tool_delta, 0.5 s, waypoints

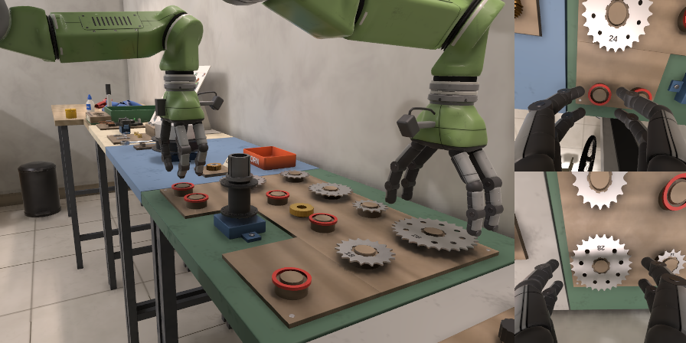R 263 189 529, 0 100 0, -48 0 88, 121, tips 18 -68 147, 18 68 147, -18 68 147, -18 -68 147. L -144 188 748, 1 100 0, 56 -1 -83, 45, tips 18 31 147, 18 -31 147, -18 -31 147, -18 31 147. Base. Camera 245, 0 25 97, 100 -1 0

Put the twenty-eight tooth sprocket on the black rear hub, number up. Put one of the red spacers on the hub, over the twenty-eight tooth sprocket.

R499501519500500501499t500500500i500500500m500500500r500500500 L497500519500500500499t500501500i500500500m500500500r500500500 B500500500
